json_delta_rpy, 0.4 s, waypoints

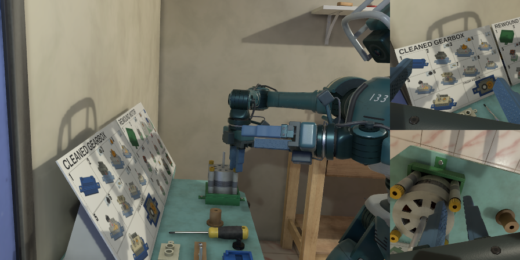R 427 -145 124, 0 0 -100, -35 94 0, 23. L 476 219 298, 89 -45 -7, -44 -81 -38, 110. Base. Camera 670 921 453, -10 -98 -20, -99 9 4

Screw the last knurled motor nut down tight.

{"right": {"position": {"x": 0.0, "y": 0.1, "z": -0.1}, "rotation": {"roll": 0.0, "pitch": 0.0, "yaw": -7.1}, "grip": 0.06}, "left": {"position": {"x": 0.0, "y": 0.1, "z": -0.3}}}
